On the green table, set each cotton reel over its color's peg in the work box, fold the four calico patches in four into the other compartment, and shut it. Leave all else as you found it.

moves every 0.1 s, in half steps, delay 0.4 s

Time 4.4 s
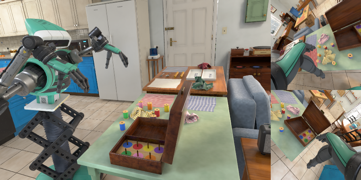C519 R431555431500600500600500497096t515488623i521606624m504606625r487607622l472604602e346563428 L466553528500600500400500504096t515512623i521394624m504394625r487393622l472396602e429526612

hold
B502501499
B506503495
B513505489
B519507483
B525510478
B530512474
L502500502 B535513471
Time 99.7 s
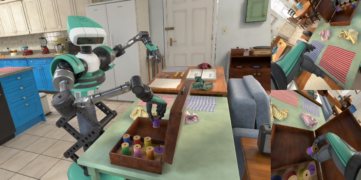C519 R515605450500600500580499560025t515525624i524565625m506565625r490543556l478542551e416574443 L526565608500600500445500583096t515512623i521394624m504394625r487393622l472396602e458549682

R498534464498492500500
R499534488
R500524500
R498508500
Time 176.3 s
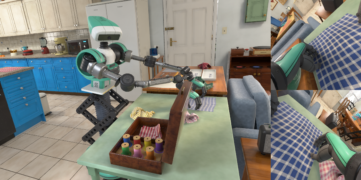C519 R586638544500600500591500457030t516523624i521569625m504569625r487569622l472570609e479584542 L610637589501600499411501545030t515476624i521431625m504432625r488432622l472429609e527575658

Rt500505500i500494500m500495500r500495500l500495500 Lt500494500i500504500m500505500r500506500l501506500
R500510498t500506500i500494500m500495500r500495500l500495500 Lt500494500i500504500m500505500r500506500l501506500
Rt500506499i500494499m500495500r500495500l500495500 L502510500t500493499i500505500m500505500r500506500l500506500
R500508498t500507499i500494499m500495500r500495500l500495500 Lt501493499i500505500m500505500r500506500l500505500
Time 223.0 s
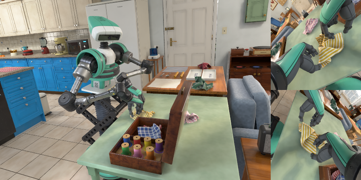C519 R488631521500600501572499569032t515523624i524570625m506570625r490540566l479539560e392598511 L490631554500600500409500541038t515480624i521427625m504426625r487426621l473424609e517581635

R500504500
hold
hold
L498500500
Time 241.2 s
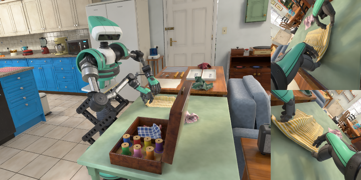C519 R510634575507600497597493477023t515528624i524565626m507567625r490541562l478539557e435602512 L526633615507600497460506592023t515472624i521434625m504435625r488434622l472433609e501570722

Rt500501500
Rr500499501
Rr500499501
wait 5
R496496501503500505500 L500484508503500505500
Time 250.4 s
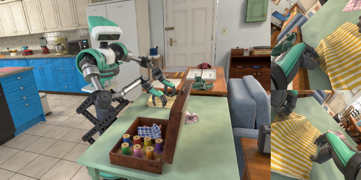C519 R530637565501600500596499474048t515516624i521578625m504579625r488579622l472581610e444601515 L557637603501600500407501537010t516465624i521441625m504440625r488445621l473443609e516582697

Rt501500501 L522506508
L520504506
hold
R500506500t501499500
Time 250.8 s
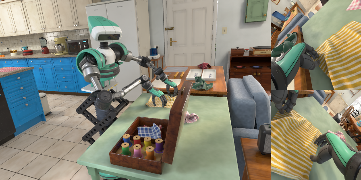C519 R531637565501600500597499474048t515515624i521578625m504579625r488579622l472581610e444601515 L562637605501600500407501537010t516466624i521441625m504440625r488445621l473444609e516582697

hold
hold
hold
L500488502500506500500t499500500l500499500
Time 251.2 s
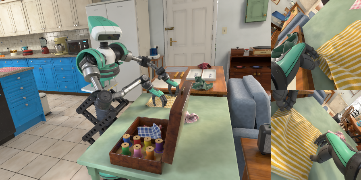C519 R531637565501600500597499474048t515516625i521578625m504579625r488579622l472581610e444601515 L565637605501600500407501537011t516466624i521441625m504440625r488445621l473444609e517581697

L499468504500512500500t499502500i500498500m500498500r500496500l499496500
Rt502499500 L493446506500520500500t500504500i500496500m500496500r500492500l500492500
L485436505500526502500t500504500i500495500m500496500r500491500l500492500
L473444510500532502500l500494500
L462460514500534502500
L453478518500534500500
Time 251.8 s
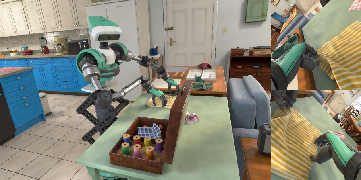C519 R531637565501600500597499474048t515515625i521578625m504579625r488579622l472581610e444601515 L565634606501600500409501540012t515466624i521440625m504440625r488444621l473442609e517580698

L449486519500536500500l500499500
L447490519500536502500
L447492519500534502500
L451492519500532500500
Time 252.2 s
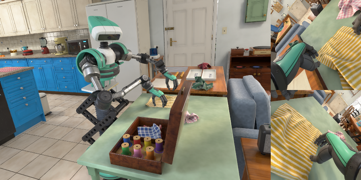C519 R531637565501600500597499474048t515515624i521578625m504579625r488579622l472581610e444601515 L559623608500600500419500559020t515470624i521436625m504436625r488436621l472434609e515574705

L456494515500528500500
Rt502500500 L466494511500522502500
L475496507500516502500
L489498504
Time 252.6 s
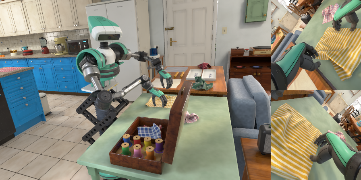C519 R531637565501600500597499474048t515515624i521578625m504579625r488579622l472581610e444601515 L548620612500600500437500578020t515470624i521436625m504436625r488435621l473433609e510570713

hold
R500504500
L500500500
hold
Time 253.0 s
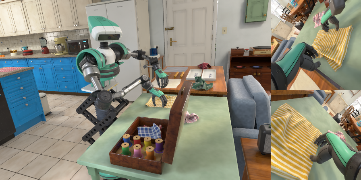C519 R531637565501600500597499474048t515515624i521578625m504579625r488579622l472581610e444601515 L541619615501600501451500587020t515470624i521436625m504436625r488435621l473433609e506567718

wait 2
L493508504500502500500t500496500i500503500m500504500r500504500l500504500
L484516510
L472526514i500504500
L465530518t500497499i500501500
L465536518t500500501
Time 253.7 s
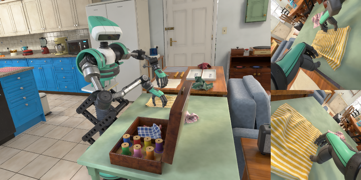C519 R531637565501600500597499474048t515515624i521578625m504579625r488579622l472581610e444601515 L540619615500600501452500587020t515470624i521436625m504436625r488435621l473433609e506567718

L468540515t500498500i501500500
L478542511t501494498i500503499m500502499
Rt501501500 L489540504t500501500i500501500m500500501
L497534503m500499501
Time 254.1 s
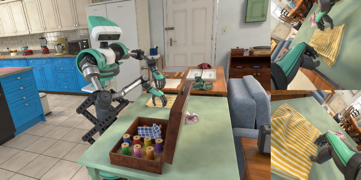C519 R531637565501600500597499474048t515515624i521578625m504579625r488579622l472581610e444601515 L535624617500600500452500588012t515466624i521439625m504440625r488439621l473437609e503566721

L498524500i500499501
Rt501501501 L498512500
hold
L500500500
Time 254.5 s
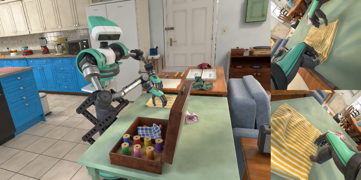C519 R531637565501600500597499474048t515515624i521578625m504579625r488579622l472581610e444601515 L530632620500600500452500588007t516463623i521441625m504441625r488439621l473437609e501567723

hold
hold
hold
Rt501501500 L502500500
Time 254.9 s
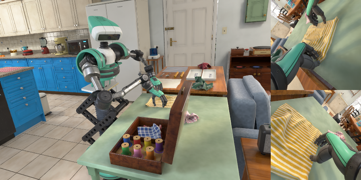C519 R531637565501600500597499474048t515515625i521578625m504579625r488579622l472581610e444601515 L529636620500600500452500588012t515467624i521440626m504439626r488439621l473437609e501568722

L504500499
Rt501501499
hold
L500500500
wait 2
L500502500
L500504500
L500506500
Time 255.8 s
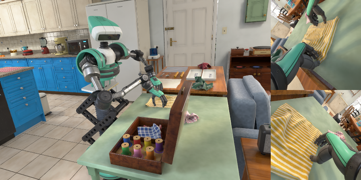C519 R531637565501600500597499474048t515515624i521578625m504579625r488579622l472581610e444601515 L530636620500600500452500588012t515467624i521440626m504439626r488439621l473437609e501569722

Rt502501501
L500504500
L500506500
hold
hold
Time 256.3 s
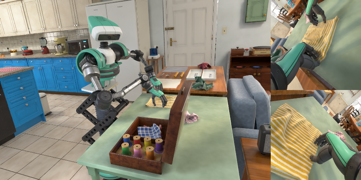C519 R531637565501600500597499474048t515515624i521578625m504579625r488579622l472581610e444601515 L530637620500600500452500588012t515467624i521440626m504439626r488439621l473437609e501569722

L500506502
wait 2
Rt501500500 L497506505i500499500m500499500
L492506510
L487504515
L483504518
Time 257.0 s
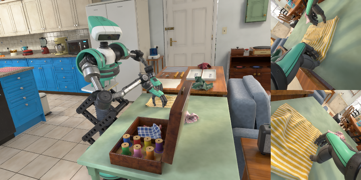C519 R531637565501600500597499474048t515516625i521578625m504579625r488579622l472581610e444601515 L530637620501600500452500588012t515467624i521440625m504440625r488439621l473437609e501569722

L483504516
L483506516m500501500
L483506516
L483506518
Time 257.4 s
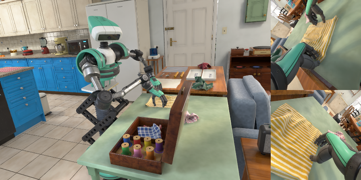C519 R531637565501600500597499474048t515515625i521578625m504579625r488579622l472581610e444601515 L528637621501600500452500588012t515466624i521439625m504439625r488439621l473437609e499568723

Rt501501499 L485504517i501500500
L483504518
L486504513t500502500
Ri500501500
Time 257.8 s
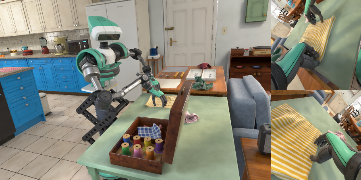C519 R531637565501600500597499474048t515515625i521578625m504579625r488579622l472581610e444601515 L525637624501600500452501588012t515466624i521439625m504440625r488439621l473437609e497565726

Li500501501
Rt501500501 Lm500499500
Ri501501500 Li499501500
Lt500499500
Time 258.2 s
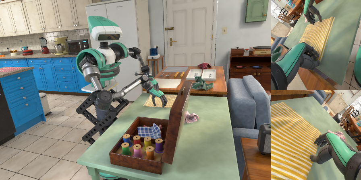C519 R531637565501600500597499474048t515516624i521578625m504579625r488579622l472581610e443601515 L522637627501600500452500588012t515466624i522439625m504440625r488439621l473437609e494562728

Rt500500501 L500506502
Ri500499500 L500504502t500502500i500497500m500498500r500497500l500497500
L500492500500498500500t500508500i500490500m500492500r500492500l500492500
L502474498500496500500t500514500i500482500m500487500r500487500l500488500
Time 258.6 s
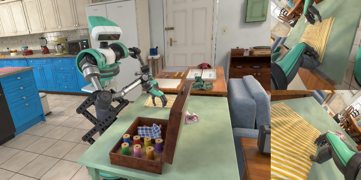C519 R531637565501600500597499474048t515516624i521579625m504579625r488579622l472581610e443601515 L522637627500600500452500588013t515468624i521440626m504439625r488439621l473437609e494562728

Rt500499500 L509454492500492500500t500515500i500482500m500485500r500485500l500486500
L516442488502488502500i500491500
L531454481500480502500l500495500
Rt500499499 L546472474500472500500
L553486470500468500500
